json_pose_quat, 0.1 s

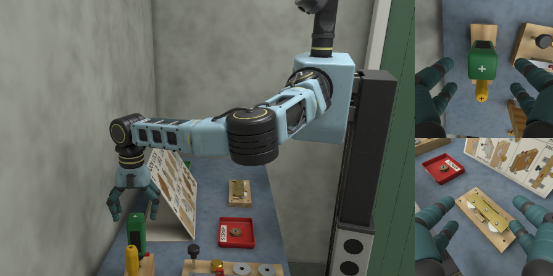R 274 -231 156, 40 77 -49, 89 -46 0, 70, tips 18 -43 131, 19 43 131, -19 43 131, -19 -43 131. L 452 436 243, 1 -2 -100, -92 -39 0, 73, tips 19 45 131, 19 -45 131, -19 -45 131, -19 45 131. Base. Camera 47 1083 706, 30 -89 -33, -95 -32 1
{"right": {"position": [0.274, -0.231, 0.156], "rotation": [0.261, -0.739, -0.448, -0.430], "gripper": 0.070, "thumb": [0.018, -0.043, 0.131], "index": [0.019, 0.043, 0.131], "middle": [-0.019, 0.043, 0.131], "ring": [-0.019, -0.043, 0.131]}, "left": {"position": [0.452, 0.436, 0.243], "rotation": [0.004, 0.835, -0.551, 0.009], "gripper": 0.073, "thumb": [0.019, 0.045, 0.131], "index": [0.019, -0.045, 0.131], "middle": [-0.019, -0.045, 0.131], "ring": [-0.019, 0.045, 0.131]}, "base": [0.000, 0.000, 0.000]}

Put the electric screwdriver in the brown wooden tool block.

{"right": {"rotation": [0.261, -0.739, -0.447, -0.430]}, "left": {"position": [0.433, 0.426, 0.276], "rotation": [-0.054, 0.835, -0.546, 0.038], "gripper": 0.074, "middle": [-0.019, -0.046, 0.130], "ring": [-0.019, 0.045, 0.130]}}
